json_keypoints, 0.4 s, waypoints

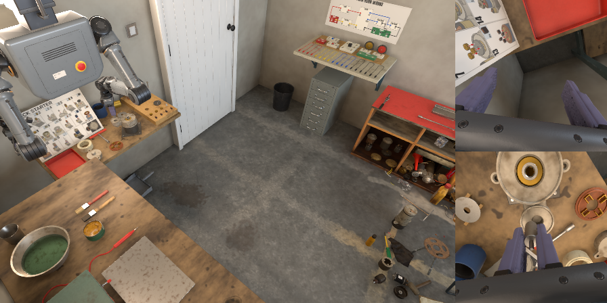R 177 -238 158, -1 0 -100, -84 55 1, 19. L 249 264 198, 0 0 -100, -87 50 0, 94. Base. Camera -1294 384 1266, 44 -54 -72, -76 -65 1
{"right": {"points": [178.0, -238.4, 277.6, 193.1, -249.0, 157.5, 160.7, -227.7, 157.8]}, "left": {"points": [249.5, 263.9, 317.6, 200.0, 292.3, 197.6, 298.6, 235.1, 197.6]}, "base": [0.0, 0.0, 0.000]}

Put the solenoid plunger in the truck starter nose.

{"right": {"points": [169.6, -232.7, 274.9, 176.8, -237.2, 154.8, 160.3, -225.9, 155.1]}, "left": {"points": [249.9, 265.2, 318.2, 200.6, 293.7, 198.2, 299.2, 236.6, 198.2]}, "base": [0.1, 0.1, 0.000]}
